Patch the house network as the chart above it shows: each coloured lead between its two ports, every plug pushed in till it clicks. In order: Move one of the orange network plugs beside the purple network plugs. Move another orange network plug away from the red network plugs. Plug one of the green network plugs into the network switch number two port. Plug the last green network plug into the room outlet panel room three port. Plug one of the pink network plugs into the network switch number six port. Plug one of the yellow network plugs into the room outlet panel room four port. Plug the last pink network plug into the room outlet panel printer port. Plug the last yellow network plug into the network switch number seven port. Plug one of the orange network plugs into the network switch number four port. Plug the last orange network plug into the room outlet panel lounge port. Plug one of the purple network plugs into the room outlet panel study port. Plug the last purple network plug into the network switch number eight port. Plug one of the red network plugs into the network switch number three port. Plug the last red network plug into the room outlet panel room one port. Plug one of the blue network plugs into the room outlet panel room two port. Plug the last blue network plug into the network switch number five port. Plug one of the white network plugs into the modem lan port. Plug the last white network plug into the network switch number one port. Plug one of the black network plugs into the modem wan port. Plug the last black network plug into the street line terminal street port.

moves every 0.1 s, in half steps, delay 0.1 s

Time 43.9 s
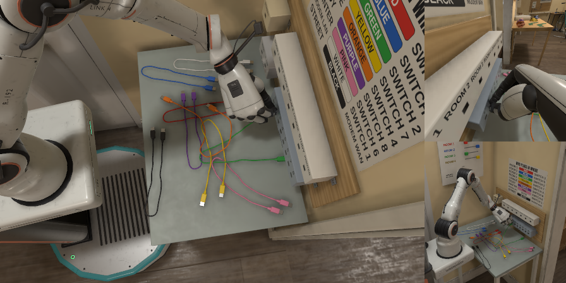C571 R538695344561579508510502401000t517557676i525570676m509562596r486558586l470557577e435571330

Rm500500496r500501496l500501497
Rm500501497l500501497
Rm500501497r499502498
Rm500502498r499502498l500501499
hold
hold
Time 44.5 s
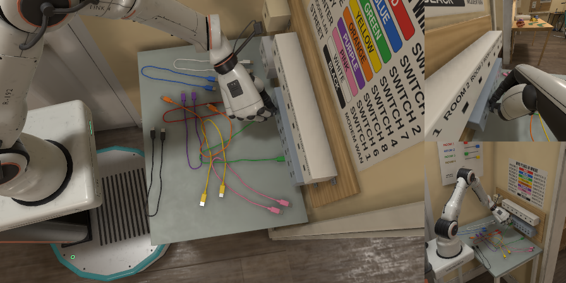C571 R538695344561579508510502401000t517558676i525570676m509564589r486561580l469560572e435571330

hold
hold
R503516501
R497508499t506526490i502482492
R493500499t506524491i502484493
R492498498t506517494i502491496m500500503r500499502l501499502
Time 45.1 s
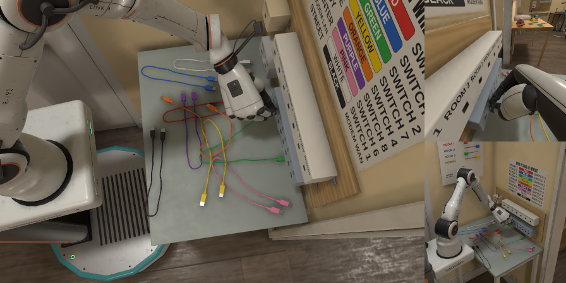C571 R538695344561579508510503401000t517558676i524571676m509564589r486561580l469560572e435571330

Rt505502499i500503500m500499506r500499505l501497507
Rt504492501i498512502m500496511r500497512l502495509
Rt504491501i498512502m499498512l501497509
hold
Ri499508502m500502505r500500503
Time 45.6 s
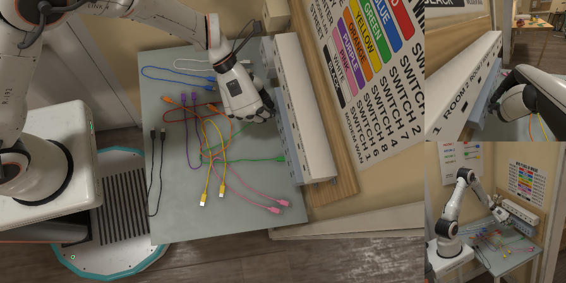C571 R537695344560579508510503401000t521551677i523580677m509561602r486557591l470555582e434570330

Rm500501502r500500502l500500502
R496498497t500499500i500501500
R485498494
R473500492
R471504493
